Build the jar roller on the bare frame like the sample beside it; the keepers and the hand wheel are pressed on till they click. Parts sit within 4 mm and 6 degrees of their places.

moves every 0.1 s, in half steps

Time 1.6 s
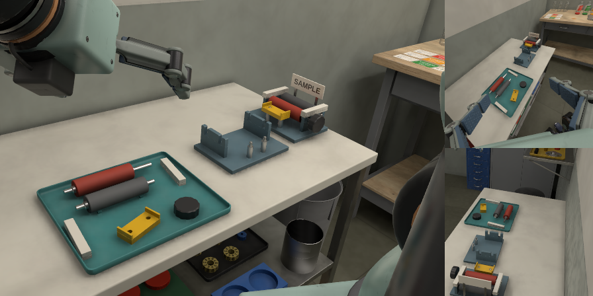C530 R473547359521563575598487483138e533458319

R500500500500500500460
R495508509500502500460
R488522521500502500460
R478544539498510501460
R470562554496520505460
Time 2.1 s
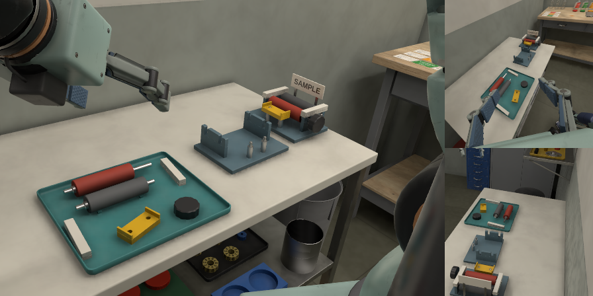C530 R470553365525564573597488477092e527460325

R465572565496528507460
R462574566496532507464
R464574567497532510500
R464574567497532510500
R465574565497532510500
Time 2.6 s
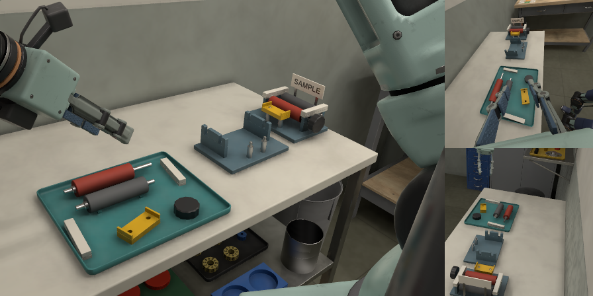C530 R460574383542569560585493449049e506476344

R463574564499532510500
R463576564499534510500
R465576563499532510500
R470574560501528511500
R474572555501524511500
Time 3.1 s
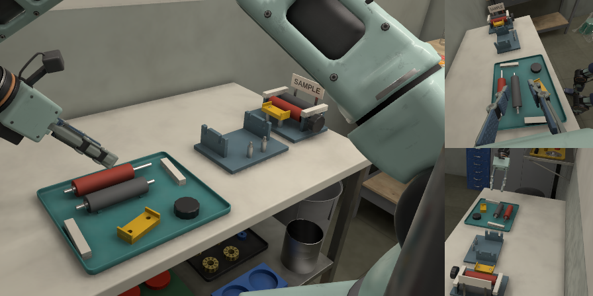C530 R450594399552573544566498425049e491499357

R480562542500516506500
R490544526501506504500
R497522512e499516512
R501506504
hold
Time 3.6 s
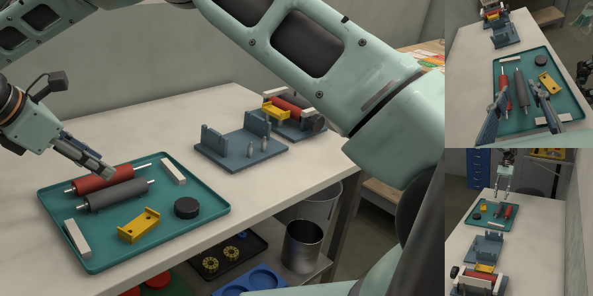C530 R449603405553574542562500422049e488510361

R498500499500500500500
hold
hold
R502508501
R505520504
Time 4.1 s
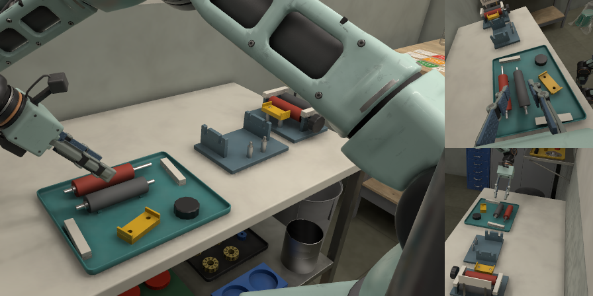C530 R449604405553574542562500422049e487510361

R510540509
R513560514498500501500
R515566515
R517560513
R512542508
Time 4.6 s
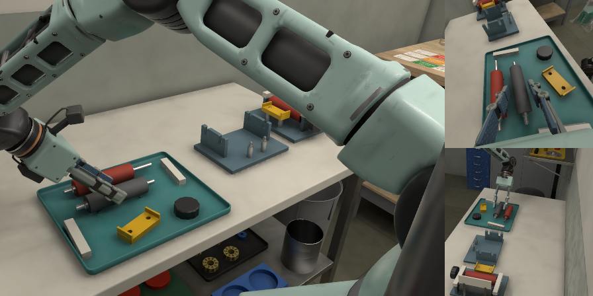C530 R452619408553575541562499421049e487517364

R507526506
R503516503
hold
hold
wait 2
R500500500500500500475
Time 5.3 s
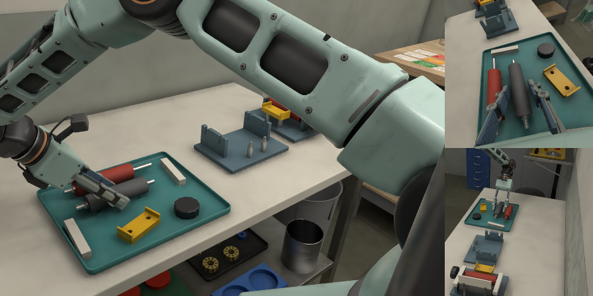C530 R453622409552575541562499421049e486519365

hold
hold
hold
hold
hold
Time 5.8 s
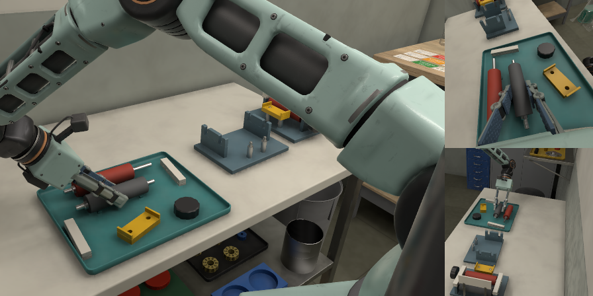C530 R453622409552575541562499421035e486519365

R500494500
R501476502
R507456510
R528446531
R546444555e545458524
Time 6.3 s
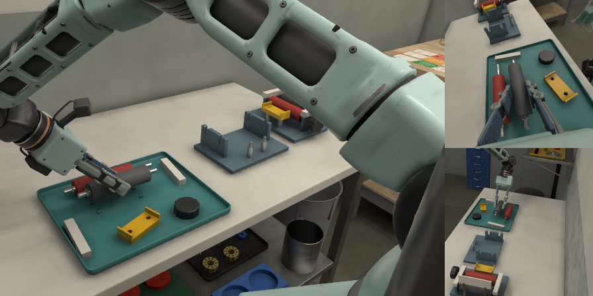C530 R455615412552575541562500422035e490513365

R560452574501500498500e552464530
R565466577501498498500
R566476580
R565480577
R567482578
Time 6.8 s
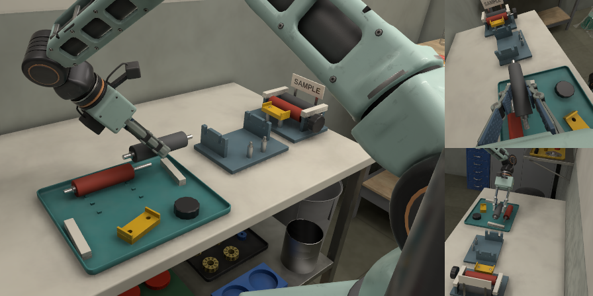C530 R473606433552575541563499422035e503505373

R566482580502498501500
R568484580
R567486578501498498500
R566484580501498498500e543504525
R565486579502498501500e544508527
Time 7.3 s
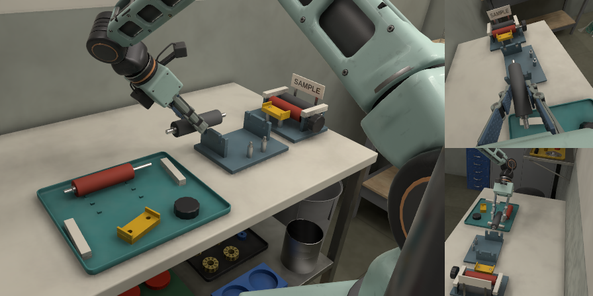C530 R491602455552574542564499423035e515504380

R566490580502498501500
R567494578
R564502575
R554512566
R533522543
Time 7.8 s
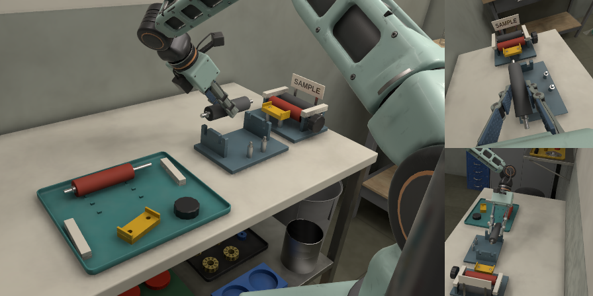C530 R509602476551575542564500423035e524510387

R515524519502498499500
R505514506
R500504500500498500500
hold
hold
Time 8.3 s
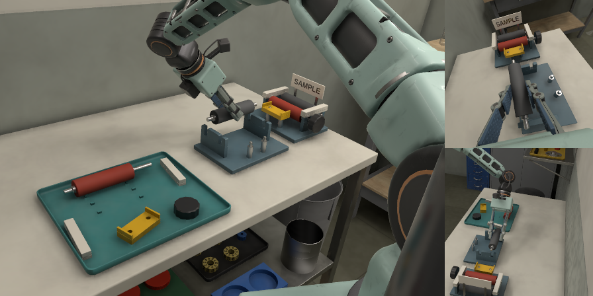C530 R511605479551574544565500424035e524513388

R496504499
R494512498
R494518500
R496518501
R496518499499500502500
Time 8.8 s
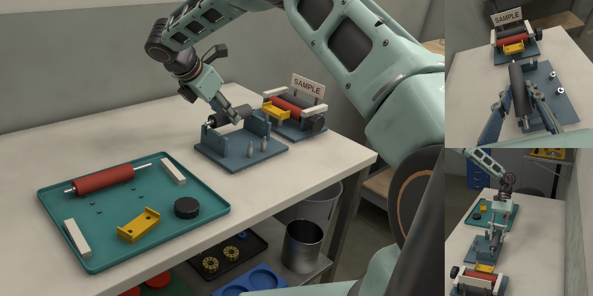C530 R510609479551574543565500424035e523516388

R498520499
R500520500
R500518500
R500516500
R500512500
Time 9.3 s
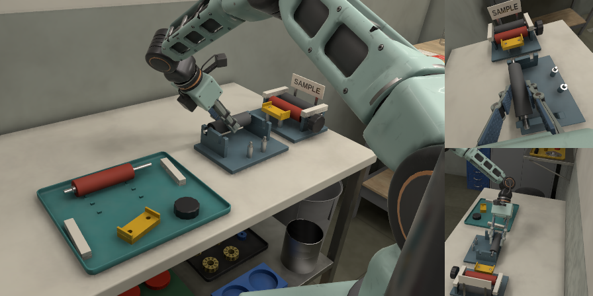C530 R510614479550575543565500424035e522519389

R500506500
hold
hold
R501500498500500500514
R501498498
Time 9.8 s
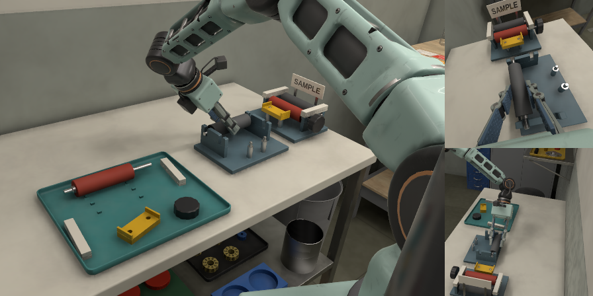C530 R510615479550575543565500424038e522519389

hold
R498496499
R493482496
R485464487
R467450470
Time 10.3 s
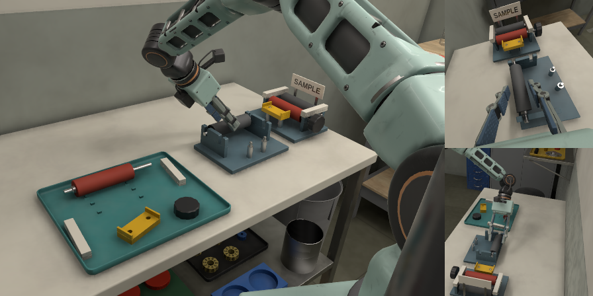C530 R507610477550575543565500424049e522516388

R446448455500502500500e483464479
R429462442e471476477
R421480434501502498500e461486476
R422492432
R420496431
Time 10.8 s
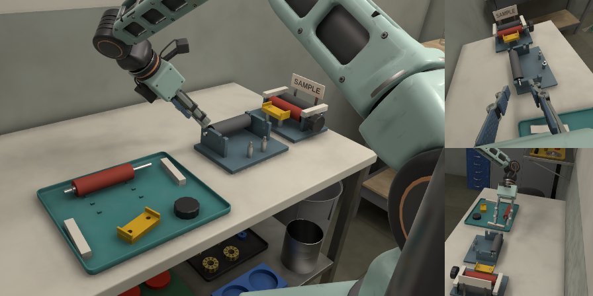C530 R488602460551574543565500424049e514509382

R420498431500502500500
R418500430
R420502431499504498500
R420502431
R420504431
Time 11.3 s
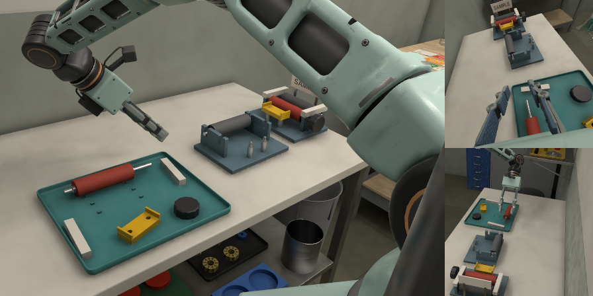C530 R465602440553574542563499422049e500512374

R418502430
R420506431500502500500e451534469
R421508434e447542468
R427512437e451544467
R433516443502500501500e450546465
